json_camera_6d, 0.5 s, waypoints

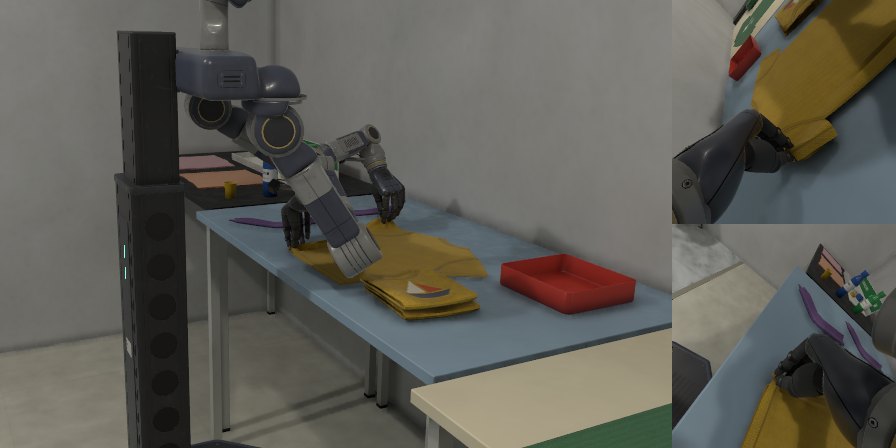R -111 47 1955, -2 97 25, -45 -23 87, 0, tips 13 41 125, 21 52 126, 2 50 126, -13 47 122, -28 49 109. L 138 -18 2167, 4 96 29, -51 -23 83, 0, tips 15 -41 125, 23 -52 126, 4 -51 126, -12 -47 122, -27 -49 109. Base. Camera 564, 2 -97 -25
{"right": {"position": [-0.111, 0.047, 1.955], "rotation": [-0.895, 0.096, -0.436, -0.446, -0.228, 0.865], "gripper": 0.000, "thumb": [0.013, 0.041, 0.125], "index": [0.021, 0.052, 0.126], "middle": [0.002, 0.050, 0.126], "ring": [-0.013, 0.047, 0.122], "little": [-0.028, 0.049, 0.109]}, "left": {"position": [0.138, -0.018, 2.167], "rotation": [-0.862, 0.181, -0.473, -0.505, -0.232, 0.831], "gripper": 0.000, "thumb": [0.015, -0.041, 0.125], "index": [0.023, -0.052, 0.126], "middle": [0.004, -0.051, 0.126], "ring": [-0.012, -0.047, 0.122], "little": [-0.027, -0.049, 0.109]}, "base": [0.000, 0.000, 0.000]}

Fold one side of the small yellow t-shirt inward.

{"right": {"position": [-0.106, 0.035, 1.943], "rotation": [-0.895, 0.091, -0.437, -0.443, -0.293, 0.847], "gripper": 0.000, "thumb": [0.019, 0.075, 0.108], "index": [0.019, 0.033, 0.117], "middle": [0.005, 0.038, 0.120], "ring": [-0.013, 0.047, 0.122], "little": [-0.028, 0.050, 0.109]}, "left": {"position": [0.157, -0.049, 2.123], "rotation": [-0.862, 0.181, -0.473, -0.505, -0.231, 0.831], "gripper": 0.000, "thumb": [0.019, -0.076, 0.107], "index": [0.019, -0.031, 0.116], "middle": [0.005, -0.041, 0.121], "ring": [-0.012, -0.047, 0.122], "little": [-0.027, -0.049, 0.109]}, "base": [0.000, 0.000, 0.000]}
